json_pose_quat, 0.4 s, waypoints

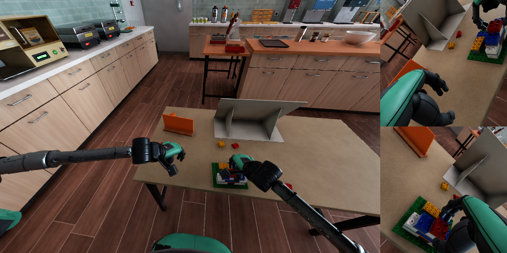R 399 -141 819, 1 0 -100, 99 10 1, 40, tips 15 19 124, 24 75 125, 6 74 125, -10 41 63, -22 40 57. L 400 113 847, 1 1 -100, -86 51 0, 39, tips 15 -20 124, 24 -74 125, 6 -74 125, -10 -40 66, -21 -39 60. Base. Head 7 40. Camera 118 10 1350, 71 9 -70, 12 -99 -1
{"right": {"position": [0.399, -0.141, 0.819], "rotation": [0.003, 0.671, 0.742, 0.002], "gripper": 0.040, "thumb": [0.015, 0.019, 0.124], "index": [0.024, 0.075, 0.125], "middle": [0.006, 0.074, 0.125], "ring": [-0.010, 0.041, 0.063], "little": [-0.022, 0.040, 0.057]}, "left": {"position": [0.400, 0.113, 0.847], "rotation": [0.005, -0.495, 0.869, 0.001], "gripper": 0.039, "thumb": [0.015, -0.020, 0.124], "index": [0.024, -0.074, 0.125], "middle": [0.006, -0.074, 0.125], "ring": [-0.010, -0.040, 0.066], "little": [-0.021, -0.039, 0.060]}, "base": [0.000, 0.000, 0.000], "head": [0.121, 0.697]}

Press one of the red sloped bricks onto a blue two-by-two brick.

{"right": {"position": [0.407, -0.157, 0.842], "rotation": [0.003, 0.606, 0.795, 0.003], "gripper": 0.042, "index": [0.023, 0.075, 0.125], "middle": [0.006, 0.076, 0.125], "ring": [-0.010, 0.041, 0.066], "little": [-0.021, 0.040, 0.058]}, "left": {"index": [0.024, -0.075, 0.125], "middle": [0.006, -0.075, 0.125]}}
